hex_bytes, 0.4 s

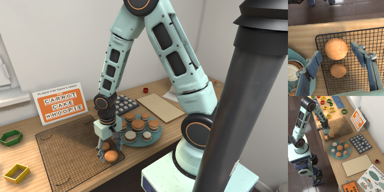R -129 598 524, 0 100 1, -70 1 -72, 79. Base. Camera 647, 2 50 86, 100 -3 0

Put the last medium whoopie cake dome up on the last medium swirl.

8008048778008008006CC800800800
